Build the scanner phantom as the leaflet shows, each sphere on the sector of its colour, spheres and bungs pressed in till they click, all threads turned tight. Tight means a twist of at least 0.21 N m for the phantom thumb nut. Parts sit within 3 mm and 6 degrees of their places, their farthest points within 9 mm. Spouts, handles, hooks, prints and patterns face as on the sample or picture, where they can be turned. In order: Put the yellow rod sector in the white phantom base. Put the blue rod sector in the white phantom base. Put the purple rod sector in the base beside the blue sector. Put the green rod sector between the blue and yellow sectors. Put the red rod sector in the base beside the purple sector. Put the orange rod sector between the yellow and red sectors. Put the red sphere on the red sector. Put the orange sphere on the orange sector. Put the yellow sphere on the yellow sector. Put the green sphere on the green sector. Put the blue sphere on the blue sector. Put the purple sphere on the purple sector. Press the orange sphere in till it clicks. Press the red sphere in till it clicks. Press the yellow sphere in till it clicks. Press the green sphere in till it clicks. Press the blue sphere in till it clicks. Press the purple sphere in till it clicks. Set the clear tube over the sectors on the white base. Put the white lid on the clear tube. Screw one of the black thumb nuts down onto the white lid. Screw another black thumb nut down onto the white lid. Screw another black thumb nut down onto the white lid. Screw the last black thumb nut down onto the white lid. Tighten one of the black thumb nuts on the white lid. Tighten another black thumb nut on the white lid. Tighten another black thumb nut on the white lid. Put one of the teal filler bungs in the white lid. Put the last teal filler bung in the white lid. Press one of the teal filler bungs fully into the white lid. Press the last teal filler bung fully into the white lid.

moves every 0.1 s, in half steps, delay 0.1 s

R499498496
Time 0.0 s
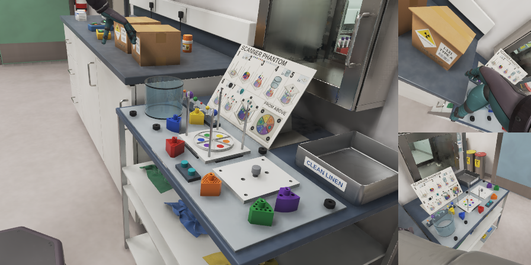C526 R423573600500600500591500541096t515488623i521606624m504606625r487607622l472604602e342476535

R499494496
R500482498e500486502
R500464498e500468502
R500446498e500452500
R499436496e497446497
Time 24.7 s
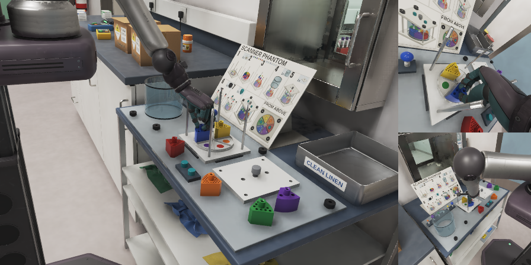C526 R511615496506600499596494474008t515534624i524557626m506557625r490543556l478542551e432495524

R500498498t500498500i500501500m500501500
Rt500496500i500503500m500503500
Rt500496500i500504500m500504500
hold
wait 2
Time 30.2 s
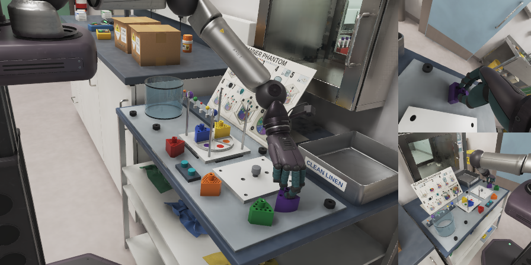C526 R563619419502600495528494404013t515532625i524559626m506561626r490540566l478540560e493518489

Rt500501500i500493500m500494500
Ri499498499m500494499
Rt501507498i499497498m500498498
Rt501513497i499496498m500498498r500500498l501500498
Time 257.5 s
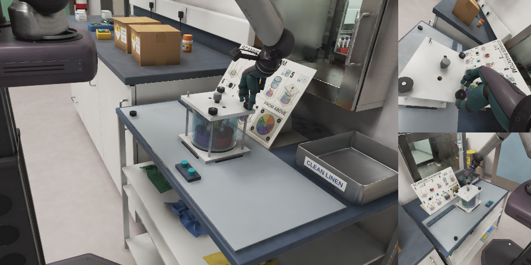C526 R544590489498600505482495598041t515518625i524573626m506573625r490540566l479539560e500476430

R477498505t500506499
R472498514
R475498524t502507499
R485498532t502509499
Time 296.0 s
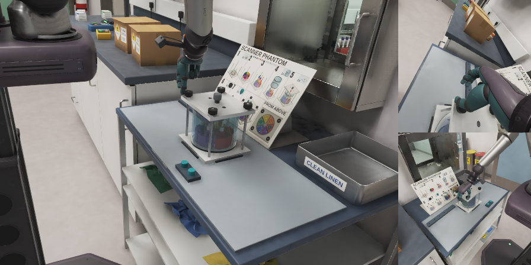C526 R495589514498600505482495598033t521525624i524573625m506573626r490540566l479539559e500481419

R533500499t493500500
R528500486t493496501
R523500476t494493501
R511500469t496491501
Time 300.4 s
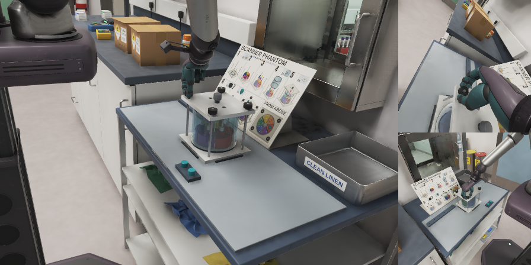C526 R499591505498600505482495598019t516530624i523563625m506564625r490540559l479540554e498484409

R500500498500504500500t499518494l500501498
R498500498500522500500i499491497
R496500501500542500500
R496500501500556500500t501521493i498490496m500487494r500501499l500501499
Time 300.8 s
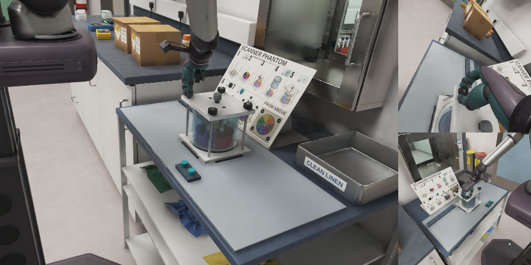C526 R499591505498600505489495599019t515529624i524563625m506564626r490541557l478541551e498480412

R498498500500560500500t502519494i498492498
R500498498500542498500t504518494i499494498m499488495r499502499
R502498498500522498500t507520494m498487495
Rt508523492i499493497m498485493
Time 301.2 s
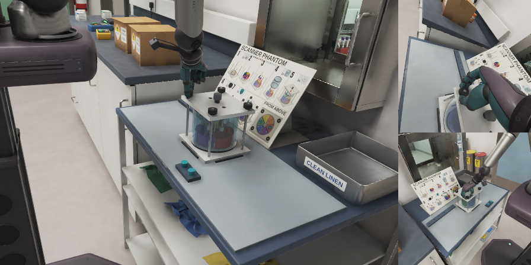C526 R498591506500600505519495598018t511529623i524560625m507565625r490543556l478542551e495469424

Rt509525491i498492497m499484493
Rt509527490i498491497m499483492
R502498498500504500500
R500498498500522500500
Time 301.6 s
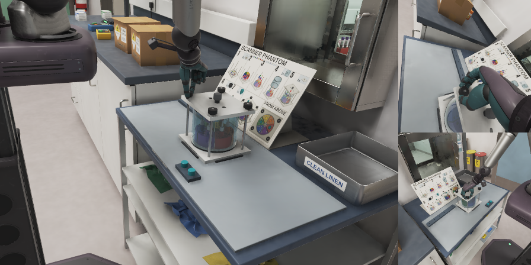C526 R498591505500600505521495598018t512530623i524561625m506564625r490543556l478542551e495469424

R500498500500544500500
R500498500500558500500
R500498498500560498500e481468588
R502498498500542498500
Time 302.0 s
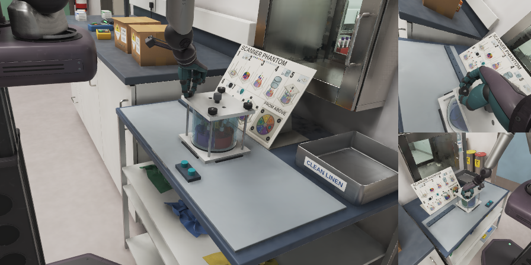C526 R498591506501600505545495589018t512530624i524560624m506564625r490543556l478542551e492462438

R501498496500522498500
Rt510526490
hold
hold
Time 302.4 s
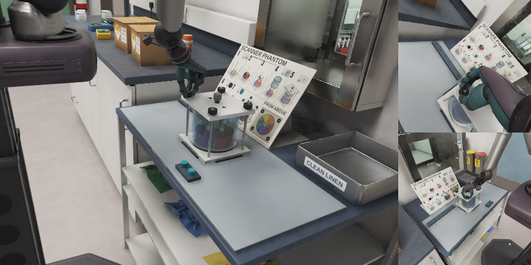C526 R498591506502600505557495582017t513530623i524560624m506565625r490543556l478542551e492461441

R501498496500514500500
R501498496500528500500
R500498498500536500500
R499498496500538500500
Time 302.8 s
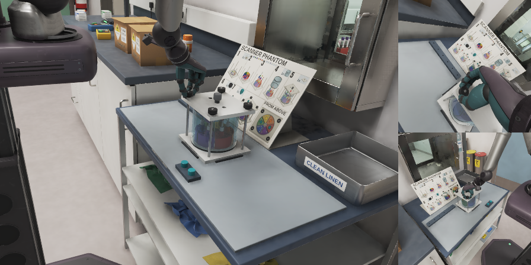C526 R498591506503600505565495576017t513530623i524560624m506565625r490543556l478542551e491461446

R501498496500526500500
R501498496500514500500t510526490m500482492
R501498494
hold
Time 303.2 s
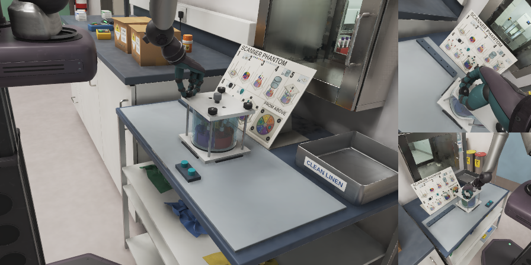C526 R498591506503600504575495566017t513530623i524560624m507565625r490543556l478542551e490460450

Rt510526490m497481491
R499498496500504500500
R501498496500518500500
R501498496500534500500
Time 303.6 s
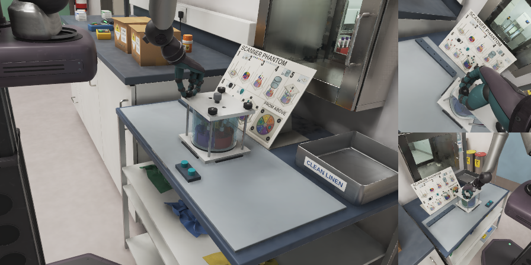C526 R498591506504600504577494564017t514531623i524560624m505565625r490543556l478542551e489460451

R501498496500546500500
R499498496500546500500t511526490m501481491
R499498496500532500500
R499498496500518500500
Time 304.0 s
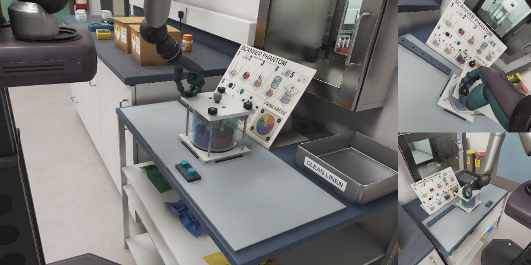C526 R499591506505600503590494543017t513531623i525560624m506565625r490543556l478542551e487460459

hold
hold
Rt513526490
Rt510520493i497493497m499485493
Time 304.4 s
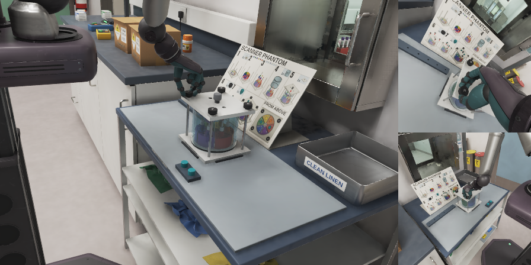C526 R499591506505600503591494541017t513531623i525560625m506565625r490543556l478542551e487460460

Rt504507498i499498499m500495498
Rt500499500i500501500m500501500
Rt500497500i500503500m500503500
R499500496500500500500t501495500i500505500m500504500
Rt502492500i500510500m500507499r500498504l500498504
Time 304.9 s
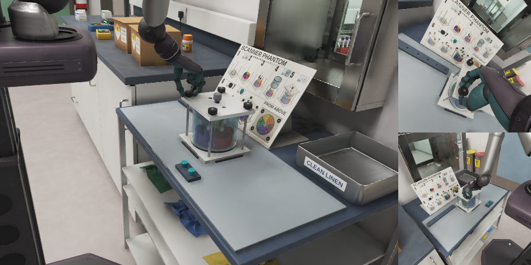C526 R499591506505600503591494540025t512527623i526564625m506569626r490543556l478542551e487460460

Rt502494501i499510501m500504500r500499504l500499503
Ri498506501r500498507l501498506
Ri498501500l501500503
Rt501500500i499499500r500501503l500500503
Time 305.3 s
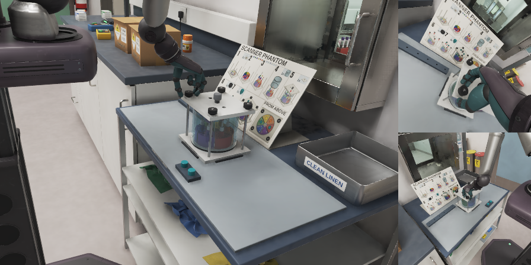C526 R499591506505600503591494540037t514521624i524573625m506573626r490540563l478540556e487460460

R498498498r500500502l500500502
Rr500500502
hold
Rr500500501l501500501
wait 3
R500498498
hold
hold
R499480496500496500500
R499458496500490500500
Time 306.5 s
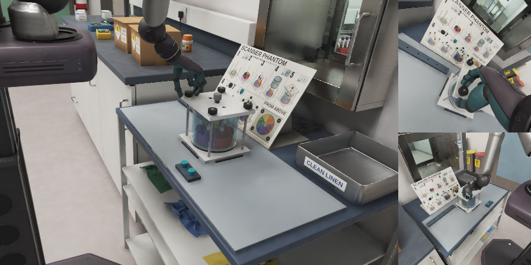C526 R499591506505600503591495541037t515521624i524572625m506573626r490541566l479540559e486459459

R501438496500476500500
R504430491500462500500e454436430
R514442470500446500500
R525458447500436500500
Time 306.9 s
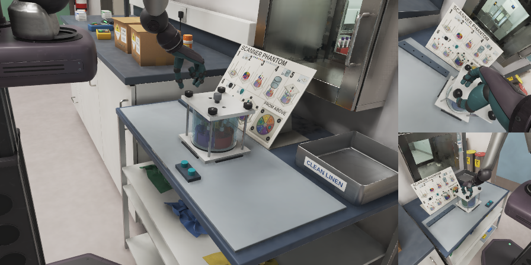C526 R499580505504600504583495555037t515521624i524572625m506573626r490541566l479540559e479448448

R535478427500432502500
R539490418500432502500
R544498412502432502500
R547500408502430500500
